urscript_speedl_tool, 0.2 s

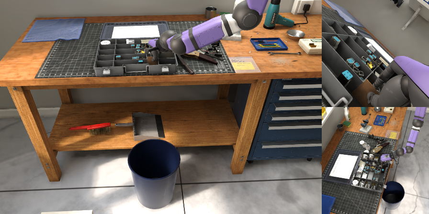R -39 641 1141, -10 96 26, -32 -28 91, 0, tips 15 39 121, 17 55 121, 6 33 80, -8 30 72, -16 30 63. Camera 1594, 0 64 77, 100 0 0

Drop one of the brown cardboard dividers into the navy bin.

speedl(in_tool([-0.002, 0.005, -0.015, 0.00, 0.00, 0.00]), a=5)
rq_move(255)
set_thumb([0.000, 0.005, -0.003])
set_index([0.002, -0.007, -0.003])
set_middle([0.003, -0.002, -0.010])
set_ring([0.001, -0.003, -0.011])
set_little([0.002, 0.000, -0.005])
